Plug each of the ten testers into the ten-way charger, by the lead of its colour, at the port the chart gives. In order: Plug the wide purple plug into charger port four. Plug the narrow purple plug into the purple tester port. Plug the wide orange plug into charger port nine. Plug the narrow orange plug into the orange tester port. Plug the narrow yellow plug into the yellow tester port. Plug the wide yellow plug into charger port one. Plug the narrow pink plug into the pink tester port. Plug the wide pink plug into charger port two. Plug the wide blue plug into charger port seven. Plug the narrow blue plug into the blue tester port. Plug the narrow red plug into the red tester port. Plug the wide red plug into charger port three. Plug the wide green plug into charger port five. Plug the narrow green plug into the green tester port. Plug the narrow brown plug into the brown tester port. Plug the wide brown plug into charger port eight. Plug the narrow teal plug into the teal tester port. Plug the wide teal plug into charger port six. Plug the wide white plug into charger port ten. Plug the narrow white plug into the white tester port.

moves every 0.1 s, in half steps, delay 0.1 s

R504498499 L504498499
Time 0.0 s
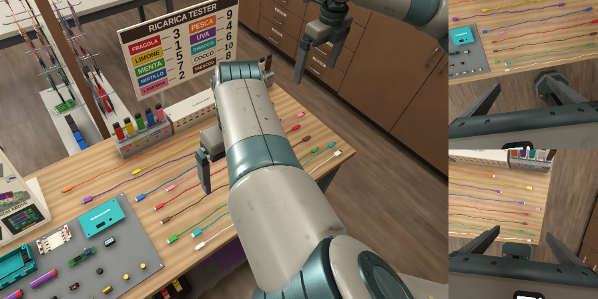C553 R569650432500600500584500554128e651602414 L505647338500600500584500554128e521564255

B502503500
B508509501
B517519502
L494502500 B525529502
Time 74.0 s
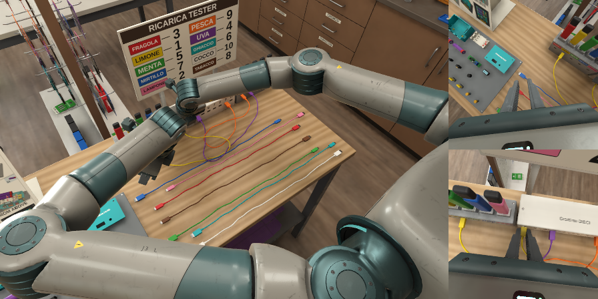C553 R460711429478593531582500557015e558628408 L442688361462592507516500599023e432610282

hold
hold
R500498508 L503500503500498500496
R501498504503500503510 L506502503500494500500
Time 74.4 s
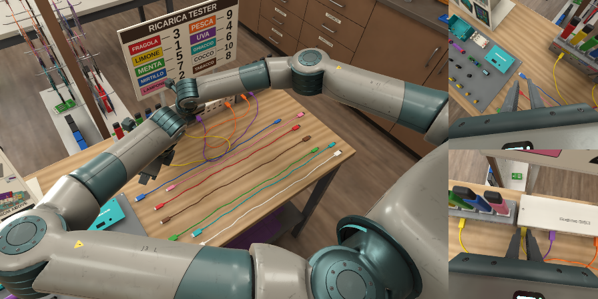C553 R460711429479593531582500557015e558628408 L442688361462592507516500599021e432610282

R503498503503500503506 L509506506500490500500
R504498499 L513506507500488500500
R507490496 L517506505500486500500
R510478496 L520506505500484500500
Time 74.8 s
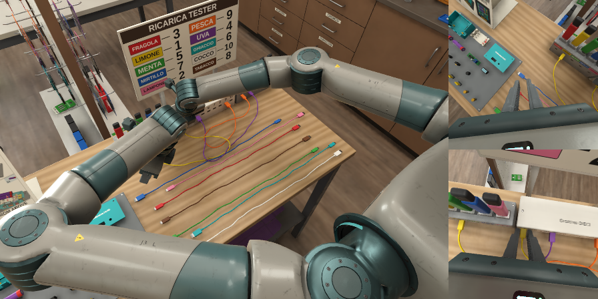C553 R460711430478592532582500557021e558628409 L442690363462592505511500599019e433610284

R514458494501504501500 L518508507500482500500
R525440494501510501500 L519512510500480500500
R549428498500522500500 L517512511500480500500
R579426505500534500503 L519512510500480500500
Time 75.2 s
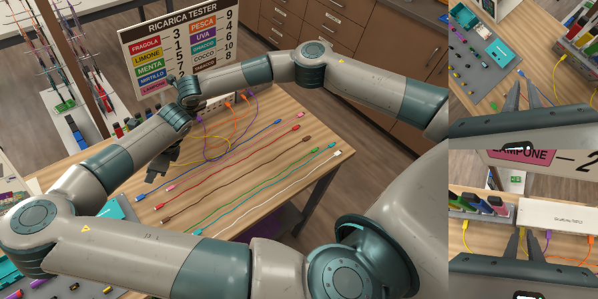C553 R462705429478592533583500555021e560625411 L445691364462592501502500600019e433611288

R606440514499544501500 L519510510500480500500
R623458522500550500500 L520510511500480500500
R633478529499552499500 L520510511500480500500e508506538
R638490534499552499500 L520512511499480501500e509506539
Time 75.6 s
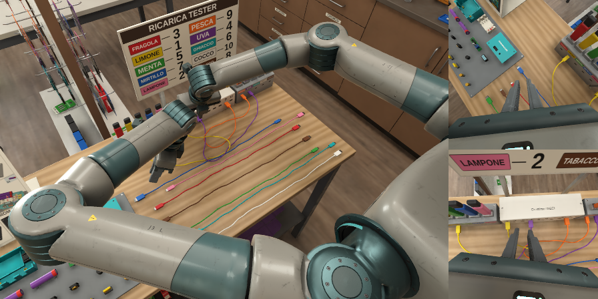C553 R477697431485592537594501535024e568617419 L447693365462592497491500600019e434613294

R640496536499552499500 L519512510499480501500e509506539
R642500535499554499500 L519512510501480501500
R642500535499554499500 L519512510501480501500
R642498535499554499500 L519510510501480501500
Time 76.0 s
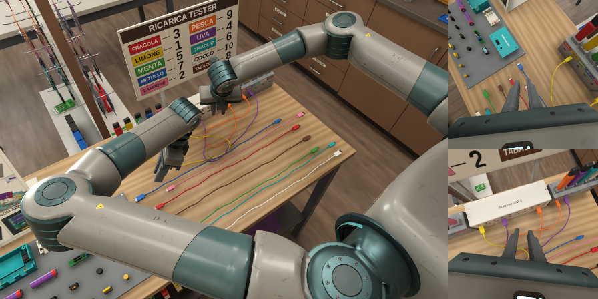C553 R498696436496592539600501509024e580614428 L450696367462592492480500598019e436614299

R642498535499552499500 L520512508500480500500
R642500535499552499500 L520512508500480500500
R642500535499552499500 L518514507500478500500
R640500534499554499500 L517516508500478500500
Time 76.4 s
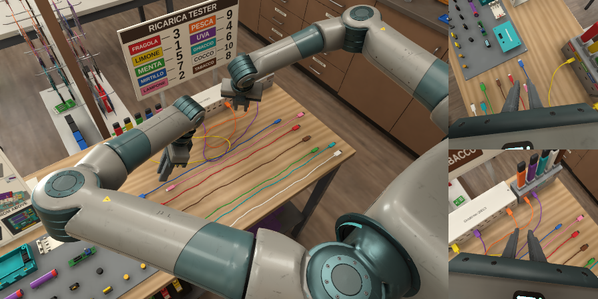C553 R519696441506592538598501481024e593614436 L453698368463592488469500595019e437616304

R640498534499554499500 L516518507500480500500
R639498532499554499500 L516518507500480500500
R639498532500552497500 L514520505500480500500
R639500532500552497500 L514520505500480500500
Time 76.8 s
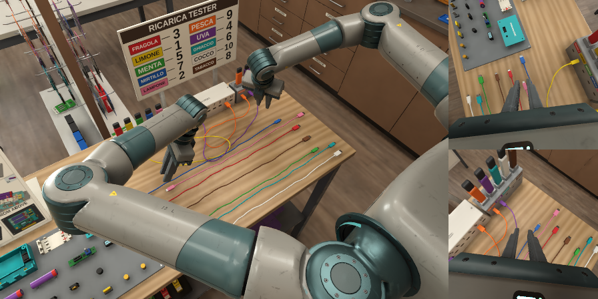C553 R540696446517592534589501454024e608614441 L455701370465592484459500591019e438618308

R639502532500552497500 L513520504500482500500
R638508531499552499500 L510520504500484500500
R633524529500550500500 L509518503500486500500
R625544527500546500500 L507516501500486500500
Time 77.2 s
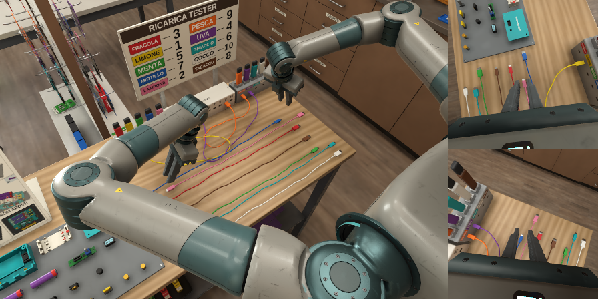C553 R561697451526592528573500432024e623615444 L456704371467592481450500587019e440621311

R602556518500536500500 L507512501501488501500
R574558513499526499500 L506508500
R544540507500516500500
L501502499500498500500
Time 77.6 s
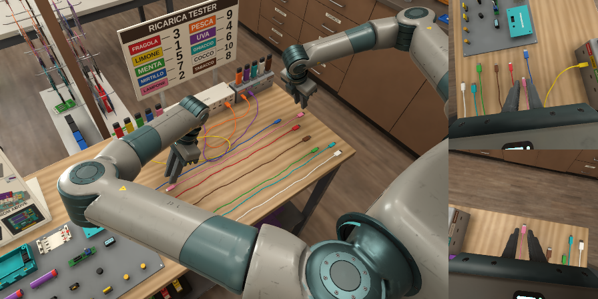C553 R576705455531592522559500419024e637619445 L457706371467592479445500584019e441622312

hold
hold
R501500499
hold
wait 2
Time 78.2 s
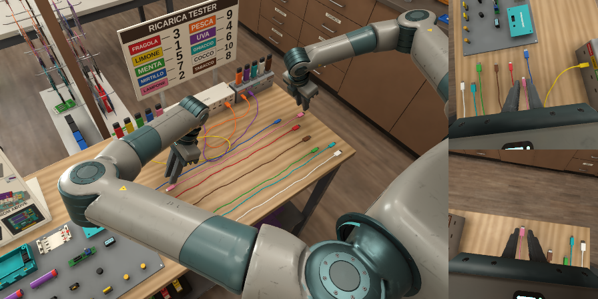C553 R578707455531592522557500418024e638621445 L457707371468592479445500583019e441623313

hold
R499498496
hold
hold
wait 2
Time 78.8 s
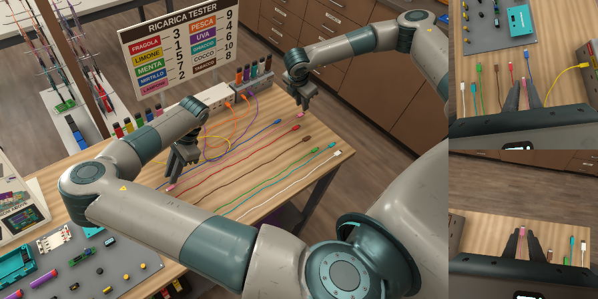C553 R577707455531592522557500418024e638621445 L457707371468592479445500583019e441623313

R501526499 L501526499500498500500
R501552499500500497500 L501552499500496500500
R501572499 L501572499
R500570500 L500572500500496500500
R500552500 L499554499
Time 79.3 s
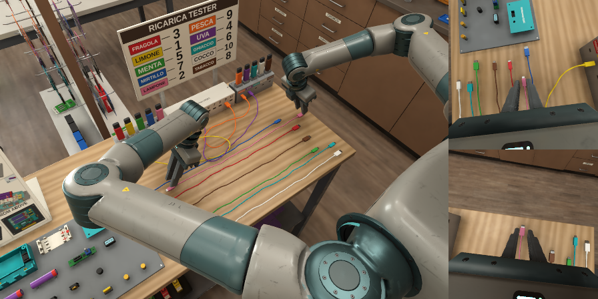C553 R578713455532592522557499418024e637624445 L457713371468592478443500582019e442626313

R501532499501498501500 L500532497
hold
hold
hold
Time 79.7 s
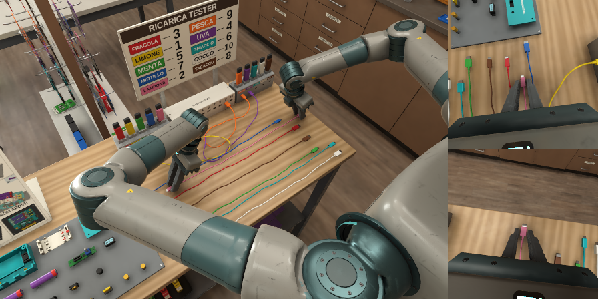C553 R577720455532592522557500418024e636628444 L457720371468592477442500582019e442630314

R501500499500500500476 L501500499501500501481
hold
hold
L501500499500500500500
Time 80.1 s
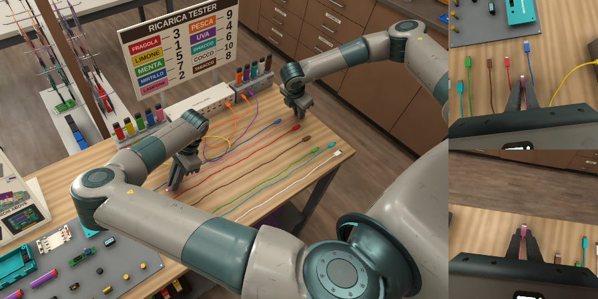C553 R577720455532592523557500418015e636628444 L457720371468592478443500582011e442630314

hold
hold
R494480494500498500500e487484502 L506482503500502500500
R484456490500494500500 L510462507500506500500
R470422488500484500500 L507448510500516500500
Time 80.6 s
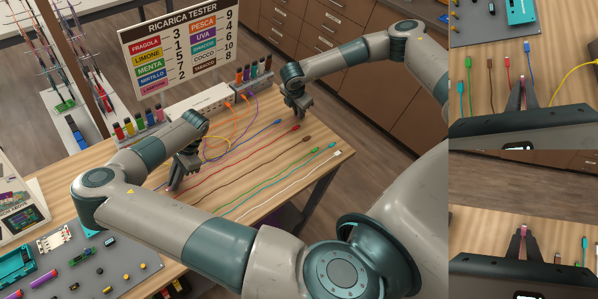C553 R577719455532592523558500418015e635628444 L457719371468592478443500582011e442630314

R460398486500472500500 L503446508500528500500
R450384485500460500500 L496448507500538500500
R442380482500452500500 L490448507500542500500
R429392478500450500500 L489448509500544500500
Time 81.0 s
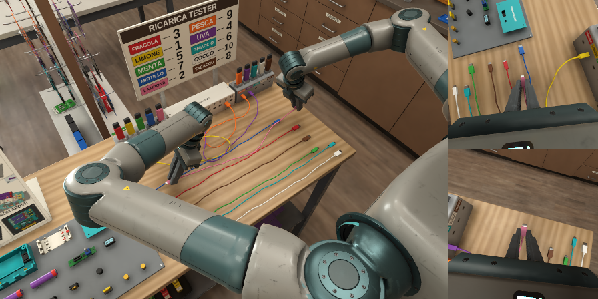C553 R571704453528592527569500428015e633620445 L458711373465592483455500590011e442626314

R416412471500448497500 L489448509500546500500e488458480
R399442463500448497500 L490450510500546500500
R383466456501448499500 L492450509500546500500
R371486452500448500500 L492448509499546501500
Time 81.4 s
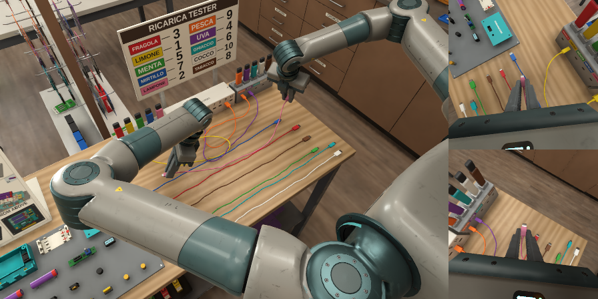C553 R558692449521592534586499450015e627611445 L456703375462592492478499598011e440619310

R365496449501448501500 L492448509499548501500
R364502448499448501500 L492448509500548500500
R364504445500448503500e394502469 L490452510500546500500
R362504444500448503500 L487458513500546500500
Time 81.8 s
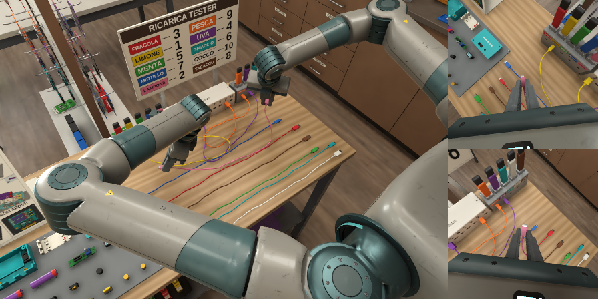C553 R537691442511592538597499475015e611611442 L454696376461592502504500600011e438614306

R362504444501448501500 L482468516500546500500
R364504445501448501500 L475482520500548500500
R362504447500448500500 L468494524500548500500
R364504445499448501500 L462504527501548501500
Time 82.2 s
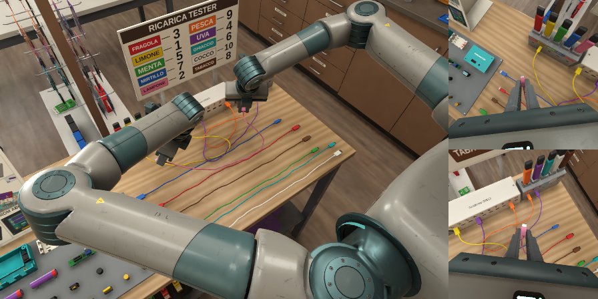C553 R515692434500592539600499502015e595611436 L451692379463592511528500596011e436610300

R364504445499448501500 L459510530501546501500
R364510448500448503500 L459516530501546501500
R365520455500448503500 L458516532501546501500
R374544472500450503500 L457518530500548500500
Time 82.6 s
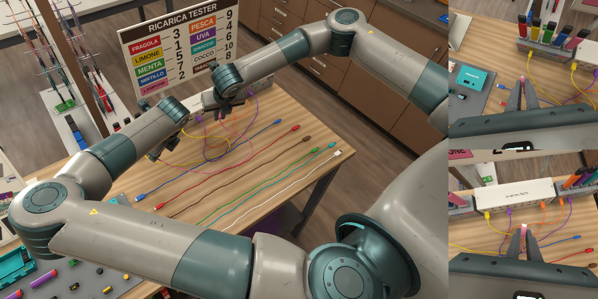C553 R493693426490592537596499530015e581612429 L445693384466592520551500586011e435611295

R385570492500454503500 L457516530500548500500
R405586511500462503500 L459516530500546500500
R425590522500470503500 L461514529501544501500
R447570529501478504500 L468512524501538501500
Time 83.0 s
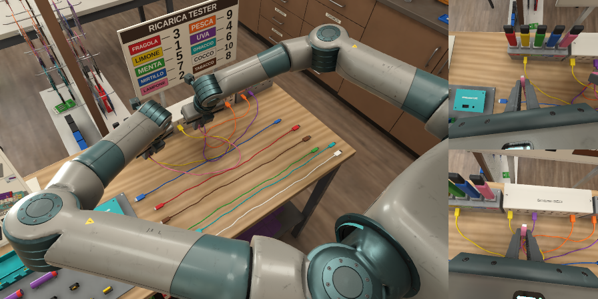C553 R475704424481592533586499551015e570619421 L438697389473592527571500570011e434612291

R465544527 L475508520501530501500
R482522521 L485504513
R493508513501498501500
hold
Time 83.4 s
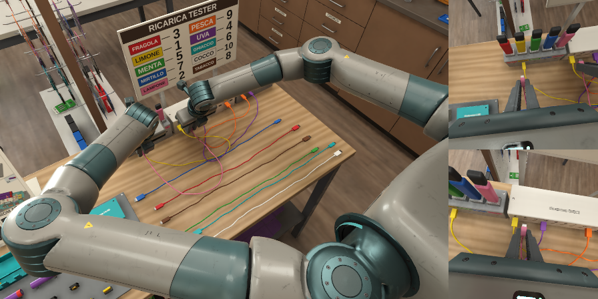C553 R469711428478592532582500557015e566626417 L433698392477592532581500559011e433613290

hold
hold
L504498499500502500500
hold
hold
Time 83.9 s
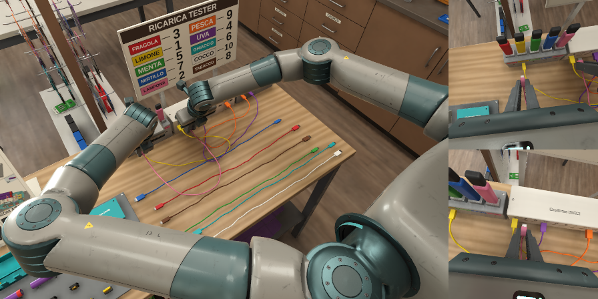C553 R469712429478592532582500558015e566626417 L433698392477592532582500558011e433613289

hold
hold
hold
R506496500
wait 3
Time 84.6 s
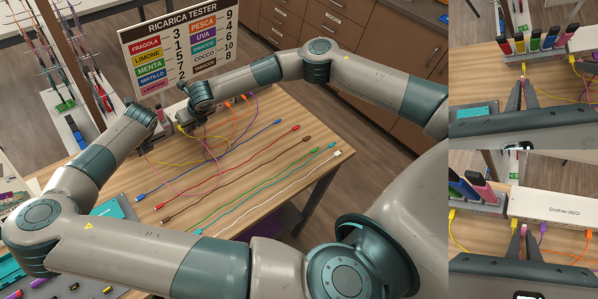C553 R469711429478592532582500558015e566626417 L433699392477592532582500557011e433613289

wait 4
R503496500
R499496501
R494496506
R490496513
R489496517
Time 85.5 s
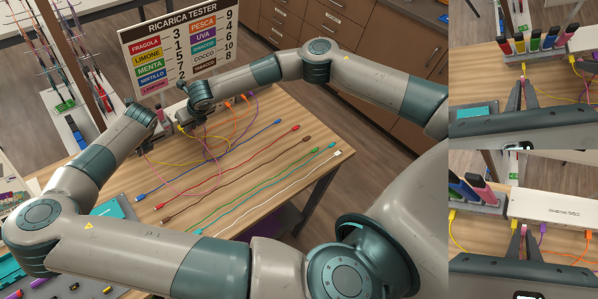C553 R469711429478592532582500558015e566626417 L433698392477592532582500557011e433613289

R488496521
R488496521
R488498524
R489498523
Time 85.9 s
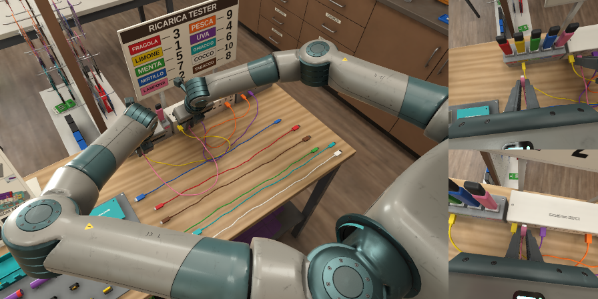C553 R467711431478592531582499558015e564627415 L433698392477592532582500557011e433613289

L503500503
hold
hold
hold
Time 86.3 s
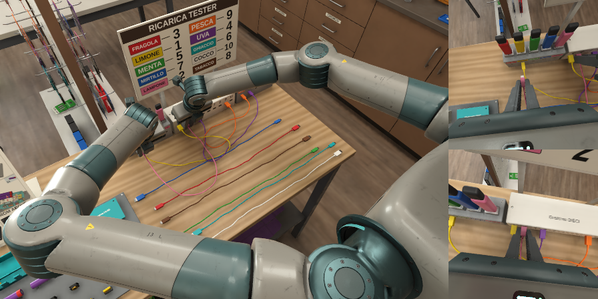C553 R466711432479593531582499558015e563627414 L434698392477592532582500557011e434614290

hold
R500498508
R503498506503500503510
R504498504
hold
R500490497 L509498503
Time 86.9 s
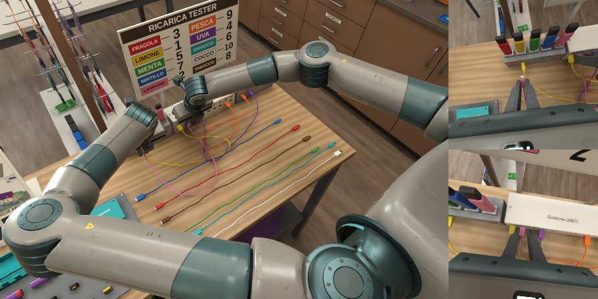C553 R467711433479592532582499557024e564627415 L433699392477592532582500557011e433614290

R501480496 L516496507
R507456493501502501493 L526496514
R518430490500506503500 L534496519
R545406497501514501506 L540498525e508496541
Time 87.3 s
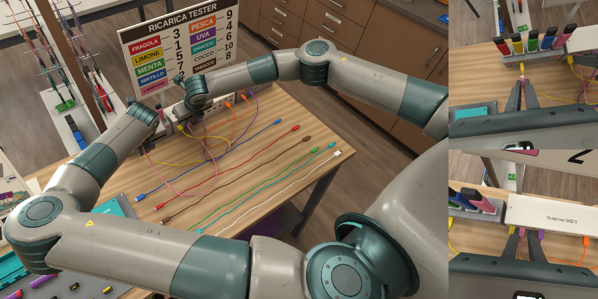C553 R466710433478592532582499558017e564626415 L435699393477592532582500557011e434614291

R575398503499522501500 L544498529
R603412511500528500500 L549498533
R628434521499532499500 L550498535
R642460526499532499500 L550500535
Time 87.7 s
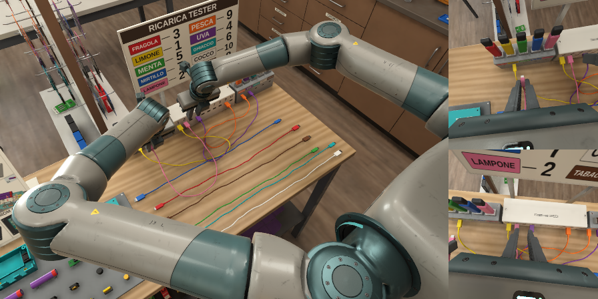C553 R475695433480592534587500550023e571615422 L441699397477592532582500557011e435613297

R650478532499532499500 L550500535
R655488533499532499500 L549502536
R656494535499532499500 L547506538
R656494535499532499500 L542514540
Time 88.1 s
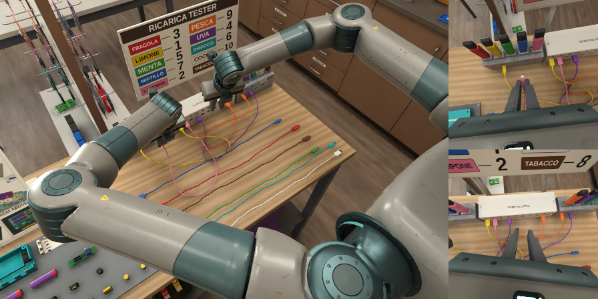C553 R496690437486592537594500535023e587610432 L448699403477592532582500557011e437613303

R657496536499532499500 L533522541
R657496536499532499500 L522530541
R656496535499530499500 L512536537
R657496533499530499500 L503538534
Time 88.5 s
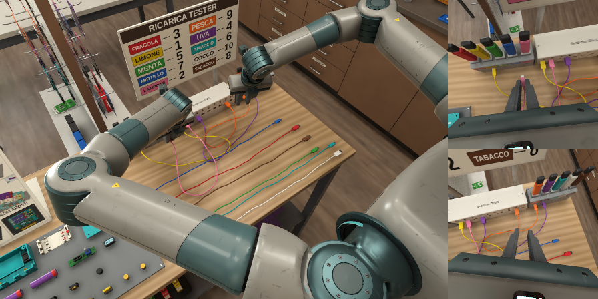C553 R520690443492592538598500519023e605608440 L453702409477592532582500558011e440616311

R656496532499530499500 L499536527
R657496533499532499500 L496530524
R655496533499532499500 L495522520
R653496535500532497500 L496514516
